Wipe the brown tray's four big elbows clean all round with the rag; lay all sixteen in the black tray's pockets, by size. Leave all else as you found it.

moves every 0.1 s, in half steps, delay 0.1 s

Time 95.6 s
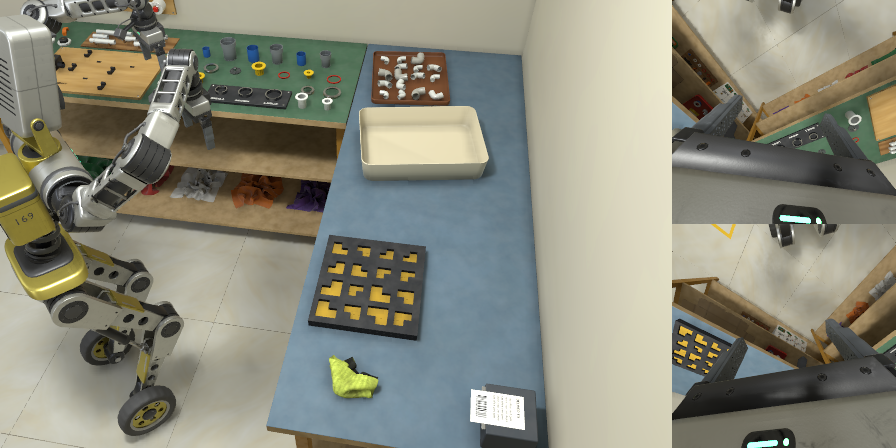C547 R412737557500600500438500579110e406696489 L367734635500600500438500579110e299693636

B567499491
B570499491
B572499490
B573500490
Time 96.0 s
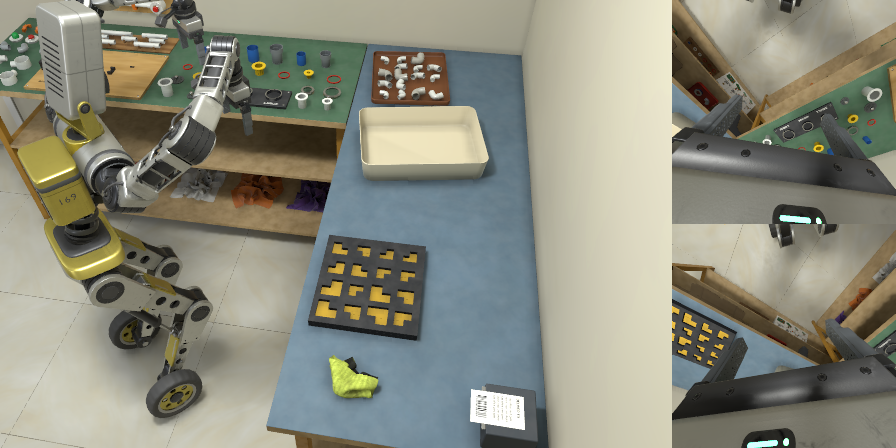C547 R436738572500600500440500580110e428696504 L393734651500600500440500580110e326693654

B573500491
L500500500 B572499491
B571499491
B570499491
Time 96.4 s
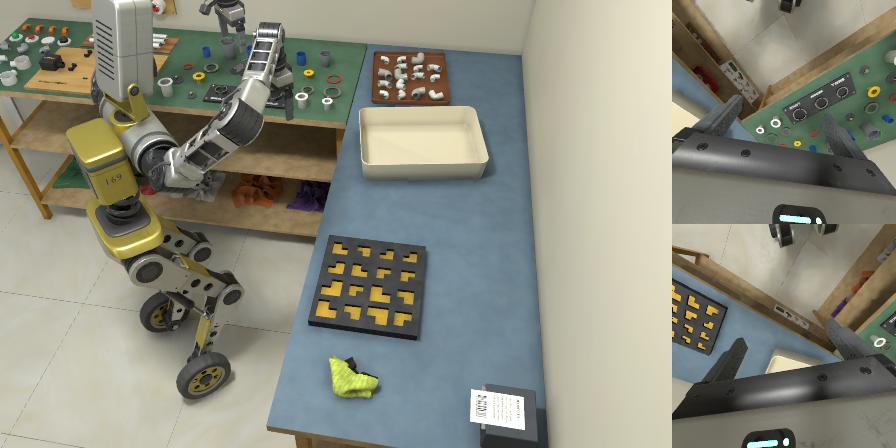C547 R462738588500600500443500582110e452696520 L422734668500600500443500582110e355693673

B567500491
B564500491
B560500492
B556499493
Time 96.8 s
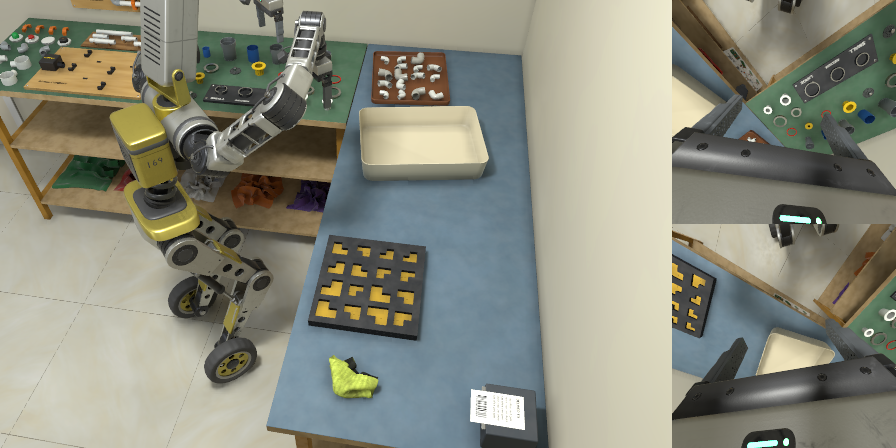C547 R486738601500600500445500583110e474696533 L448734682500600500445500583110e380693689

B552499494
B546500494
B540500495
B534500495
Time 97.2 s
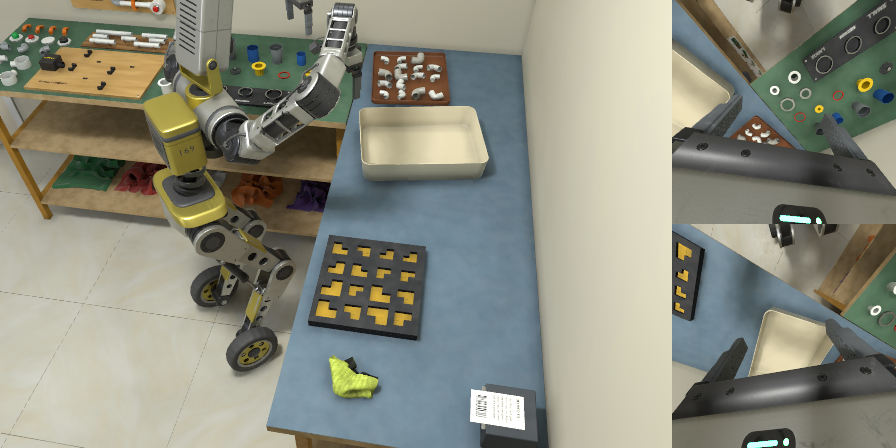C547 R505738611500600500447500584110e490696542 L468734693500600500447500585110e399693700

B528500496
B521500497
B514500498
B507500499
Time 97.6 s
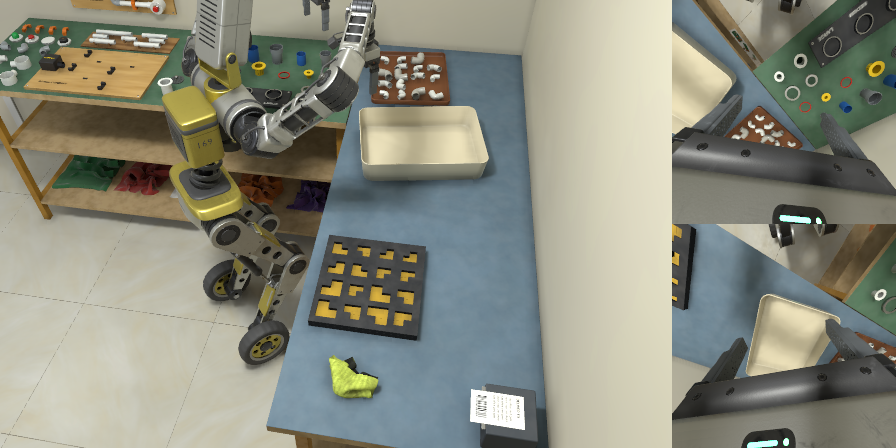C547 R514738615500600500447500585110e498696547 L479734698500600500447500585110e409693705

B502500497
B500500491
B500500480
R501500498 B500500470
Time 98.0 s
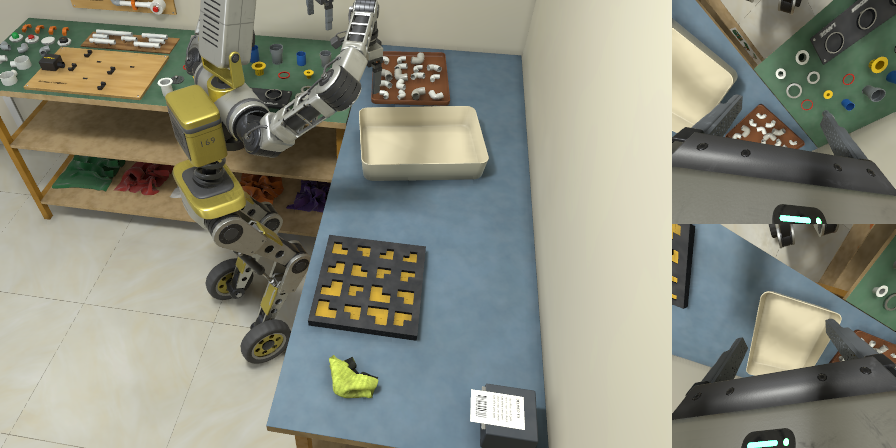C547 R515737614500600500449500586110e497696544 L481734697500600500449500586110e412693705

L503500499 B500500460
L501500498 B500500451
L501500498 B500500443
L501500498 B501500437
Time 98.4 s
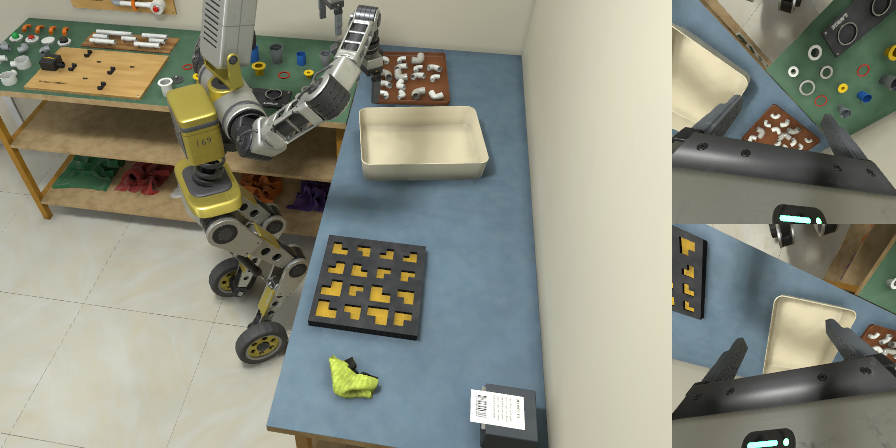C547 R515737600500600500461500592110e487696532 L493734687500600500461500592110e426693703

R499500497 B501500431
B500500426
B500500422
B500500420
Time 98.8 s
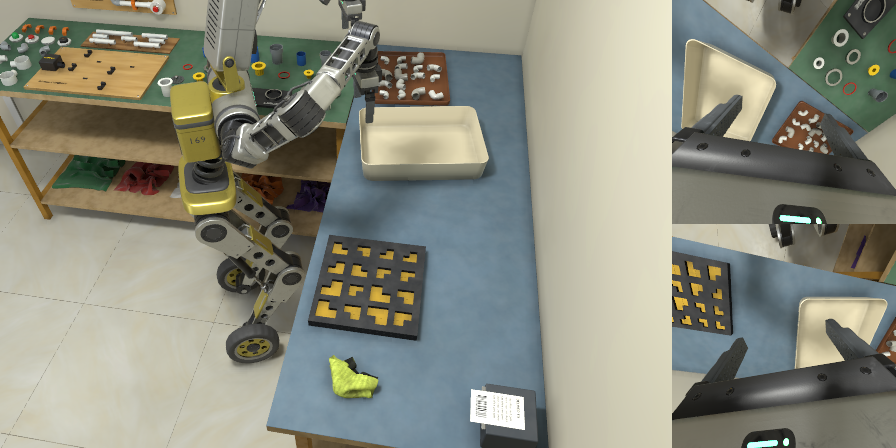C547 R512738577500600500481500598110e470696516 L509734667500600500481500598110e448693696

B500500419
L501500498 B500500419
B500500421
B500500424
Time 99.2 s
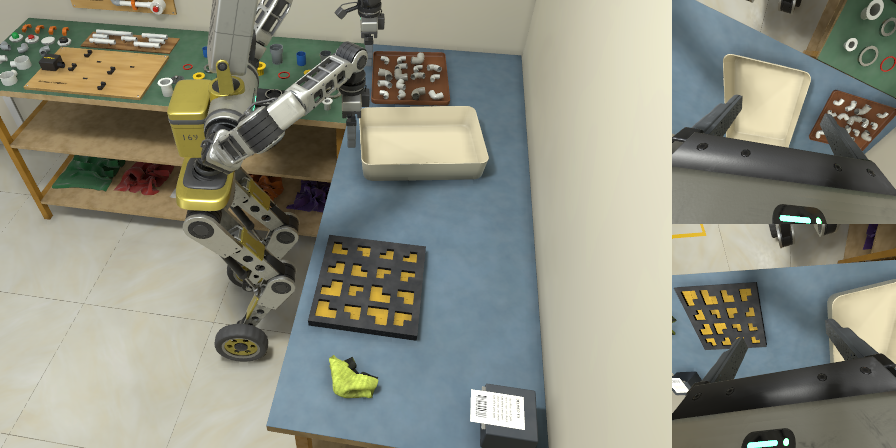C547 R503737552500600500505500600110e447696503 L521734640500600500505500600110e469693683

L499500502 B500500428
B500500433
B500500439
B500500447
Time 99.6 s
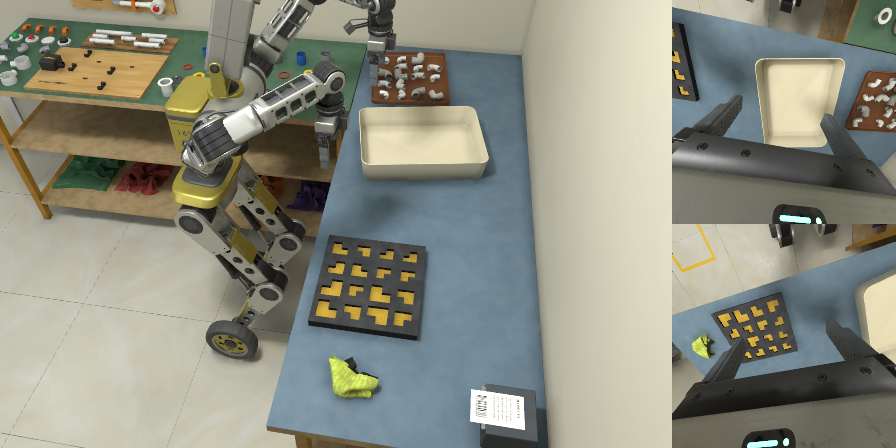C547 R489737533500600500526500597110e426696497 L526734615500600500526500597110e484693669

R502500501 B500500455
L501500503 B500500464
B500500473
B500500484
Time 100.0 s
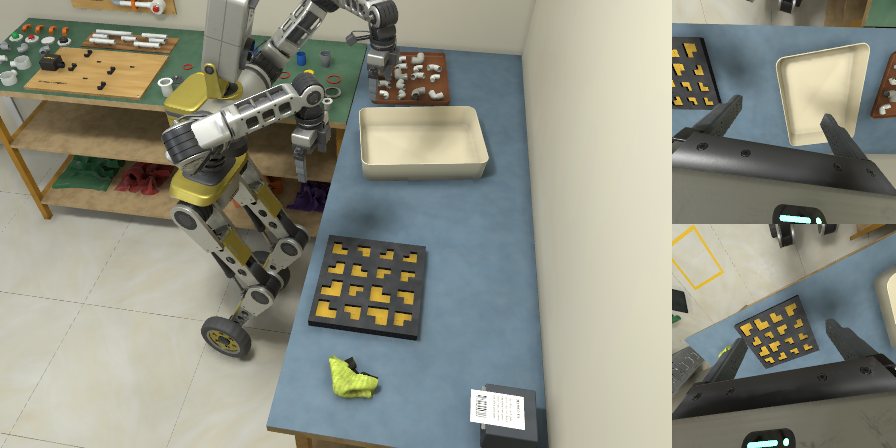C547 R480738523500600500538500592110e413696496 L526734600500600500538500592110e491693660

R501500503 L501500503 B500500493
hold
hold
hold
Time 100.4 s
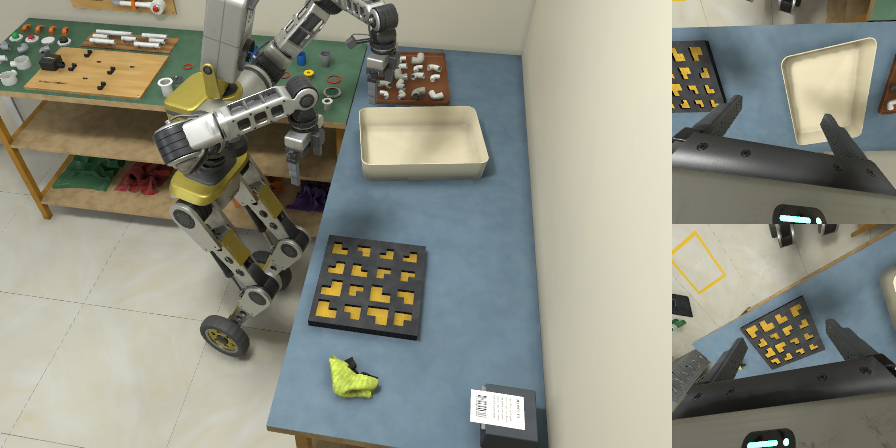C547 R478737522500600500540500592110e412696496 L526734598500600500540500592110e491694660

hold
L504506509499488502460
L509514520501474503460
L516524536501452506460
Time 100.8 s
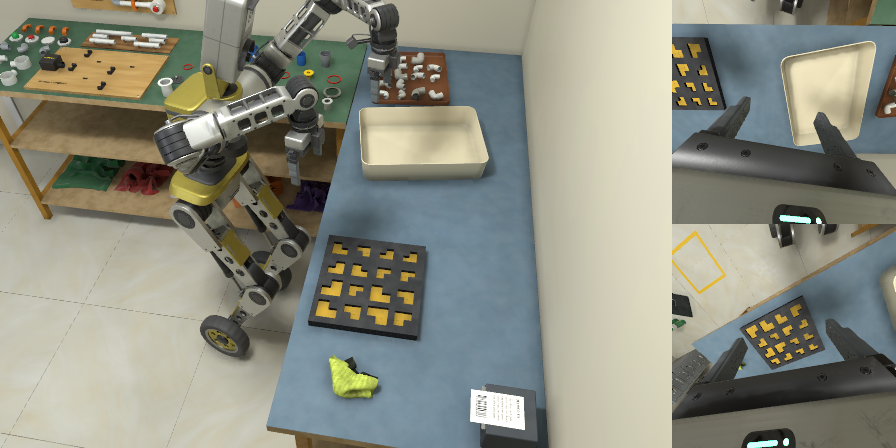C547 R478738522500600500540500592110e412696496 L527735600499600500531500595070e492694661

L520534548501432510460
L524540560501418510479e510524544
L527542563504414509500e514532546
L527542563507414511500e514534542
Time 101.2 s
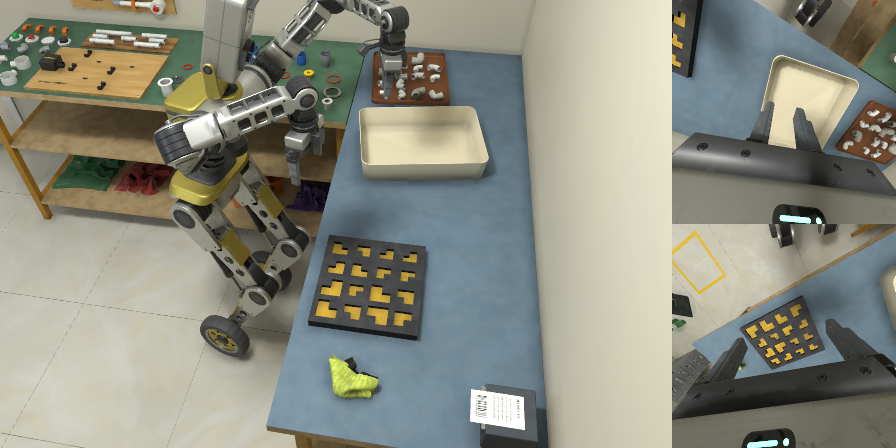C547 R478738522500600500540500592110e412696496 L532743612492600499475499597028e494699670

L526542561509412512500e515538540
L528544562509412512500
L527542563512414512500e511536535
L527542563513414513500e512538531
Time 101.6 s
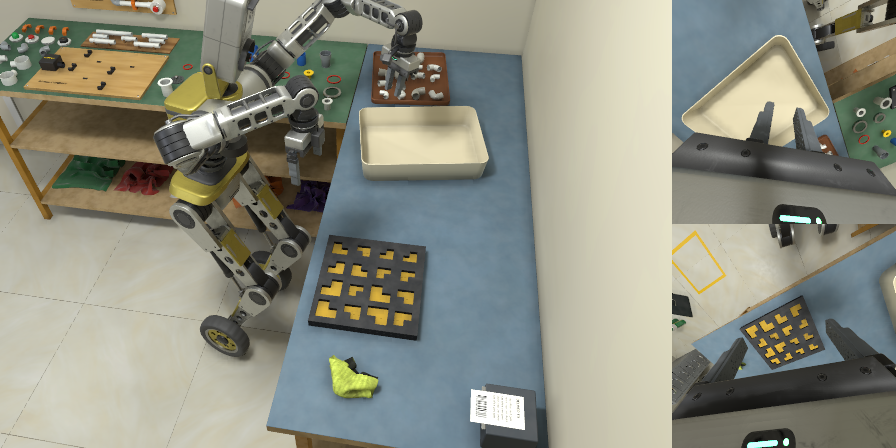C547 R478737522500600500540500592110e412696496 L538752625484599498422489562028e497707678

L525542562516414512500e511538528
L527542563516414512500
L528542562518416513500e509534520
L526542561520416513500e510532514
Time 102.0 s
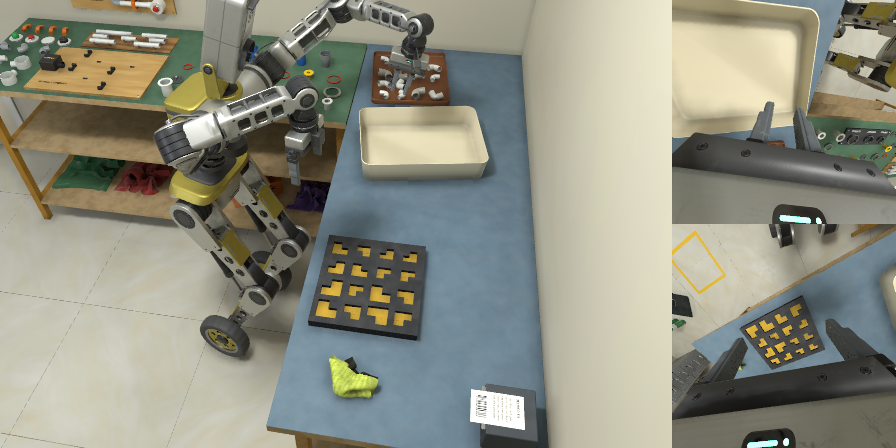C547 R478737522500600500540500592110e412696496 L544762639476597497403476502028e499714683

L526542561522416514500e512534512
L527542563525416513500
L527542563525416513500e512530503
L525542562527418514500e515532498
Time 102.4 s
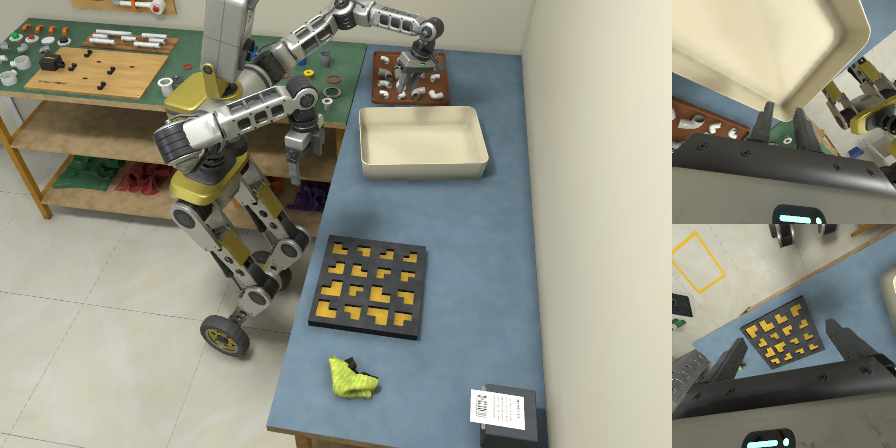C547 R478738522500600500540500592110e412696496 L550771652468595496425472441028e501721685

L526542561528418515500
L528544562531420514500
L526548561532422513500e524540480
L523556554528432512500e525546475
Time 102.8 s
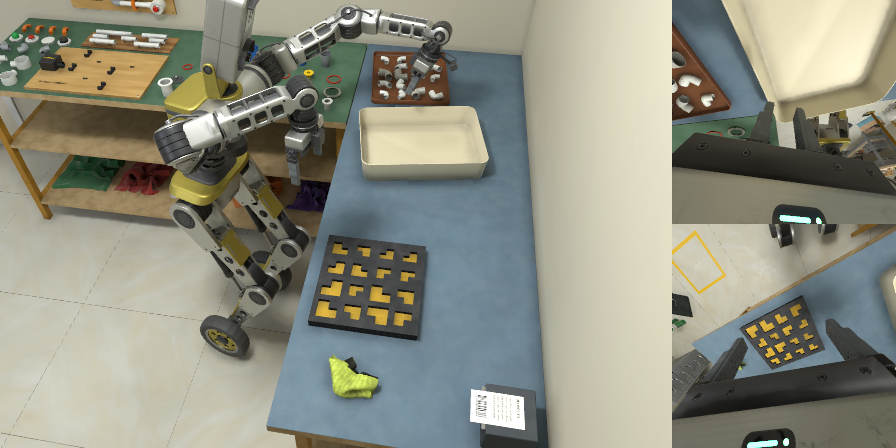C547 R478738522500600500540500592110e412696496 L555780666461592495476484404028e506728681

L519562542524446510500
L511550523516468505500
L504532509506488501500
L501514503
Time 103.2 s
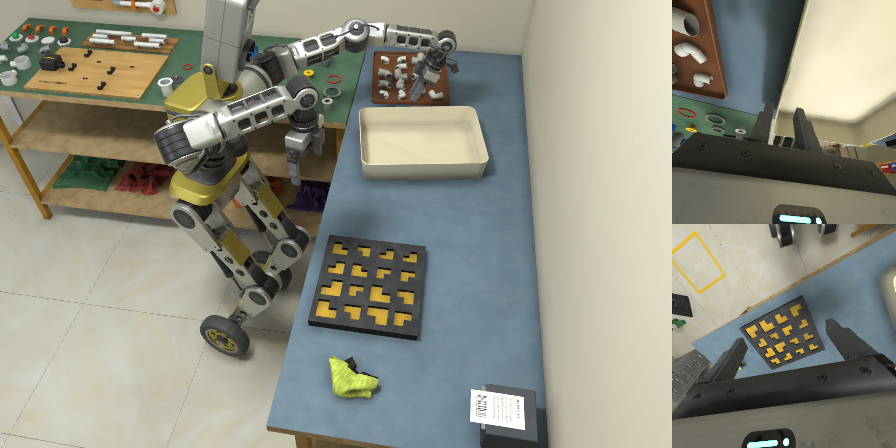C547 R478737522500600500540500592110e412696496 L558791672457590494503495400028e509736677

L502504501500500500500
hold
hold
L486526496
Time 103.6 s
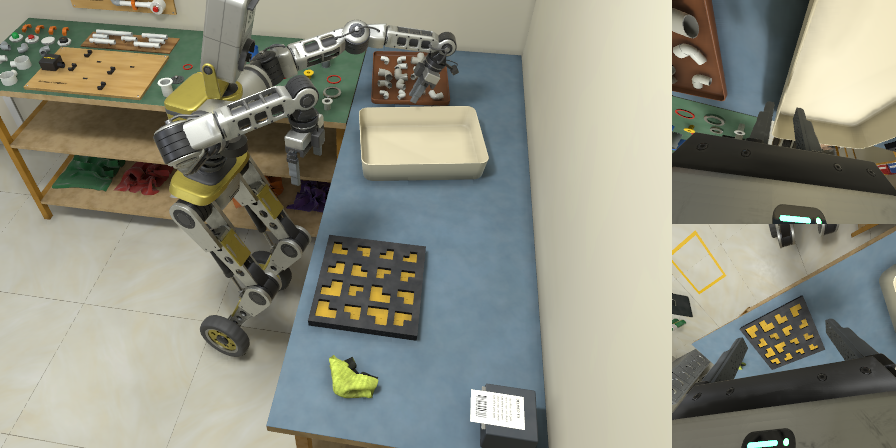C547 R478738522500600500540500592110e412696496 L558792672457590494503495400028e510736677

L473554495
L467566496
L470562496e481528542
L474552496e483528534
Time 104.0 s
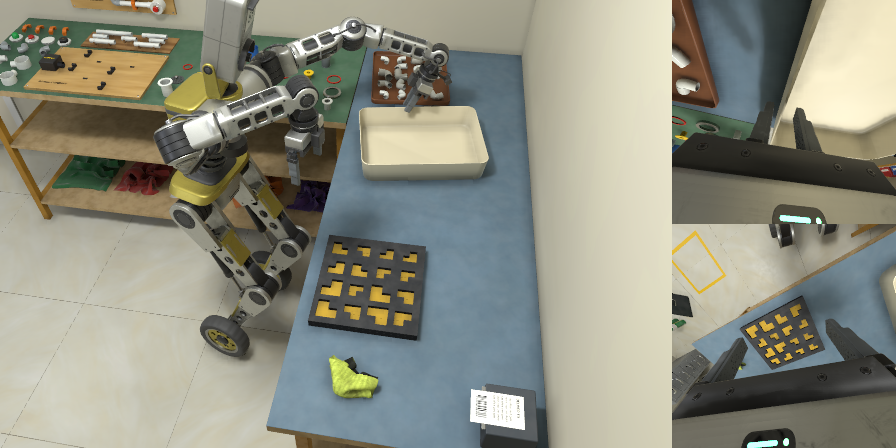C547 R478738522500600500540500592110e412696496 L552804671457590495503495400028e506739686

L482540498e488512519
L489524498e495506509
L495510497e497504505
L498504499
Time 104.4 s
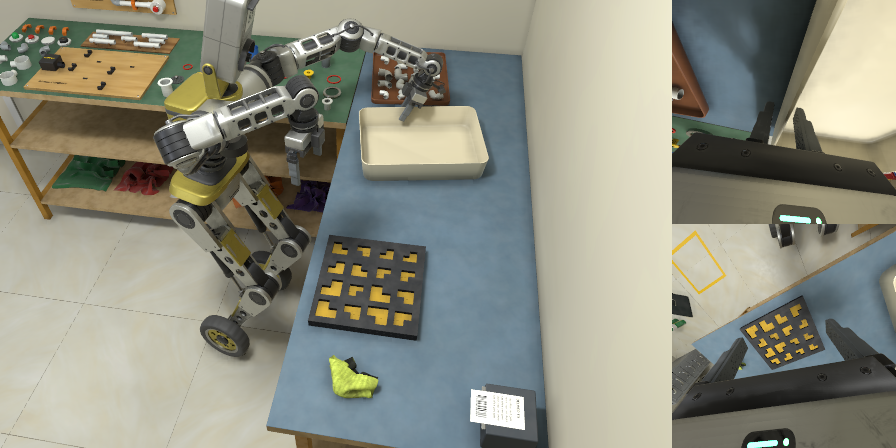C547 R478737522500600500540500592110e412696496 L549810670457590494503495400028e504741688

hold
L500500500
L500500500500500500472
hold
hold
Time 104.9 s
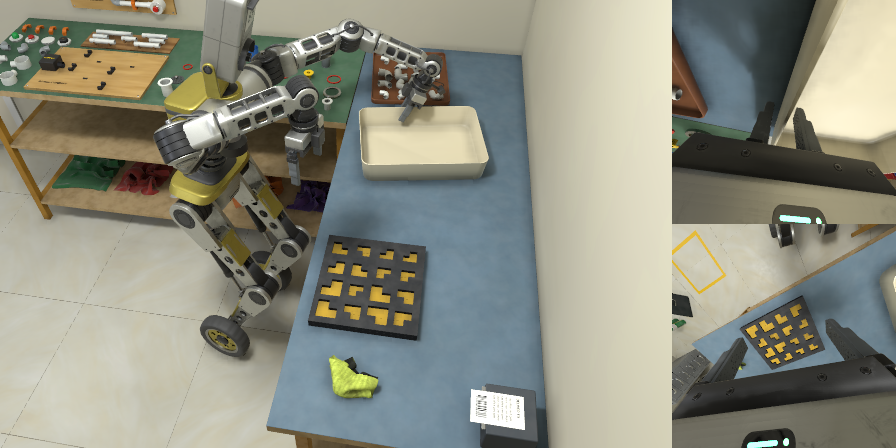C547 R478738522500600500540500592110e412696496 L549810670457590494503495400014e504741688

hold
hold
hold
hold
